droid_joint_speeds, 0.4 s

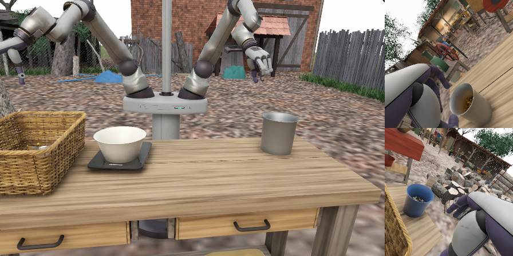R joints 13 31 85 -76 42 91, 629 -531 986, 15 -6 -99, 53 -84 13, 94, tips 17 -4 137, 28 106 138, 6 106 137, -17 107 134. L joints 10 12 102 104 -19 -130, 545 387 991, 23 23 -94, -95 -14 -27, 30, tips 17 -15 121, 26 -87 122, 6 -36 99, -11 -31 88. Camera 1569 58 1139, -95 6 -32, 5 100 4

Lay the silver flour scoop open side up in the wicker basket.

done
